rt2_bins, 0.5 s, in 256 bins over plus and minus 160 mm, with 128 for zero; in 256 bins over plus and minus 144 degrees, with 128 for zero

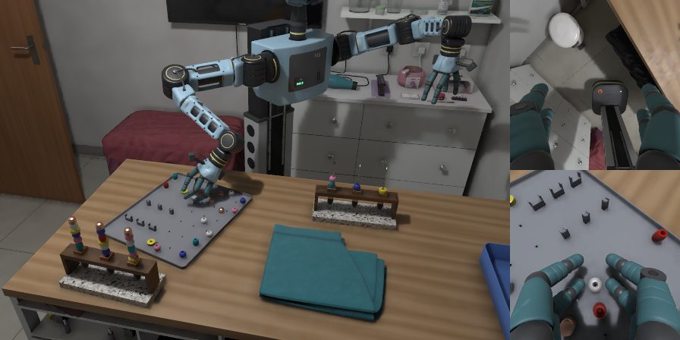R 208 -603 881, -22 -62 -75, -94 33 0, 26, tips 19 -21 131, 19 21 131, -19 22 131, -19 -22 131. L 561 184 1140, 0 0 -100, 0 -100 0, 112, tips 19 66 131, 19 -66 131, -19 -66 131, -19 66 131. Base. Camera 1225 -1138 1657, -67 53 -52, 62 78 0

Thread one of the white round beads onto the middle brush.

0 128 128 128 128 128 128 232 128 134 128 128 121 128 128 122 128 128 134 128 128 128 128 128 128 128 0 128 128 128 128 128 128 128 128 128 128 128 128 128 128 128
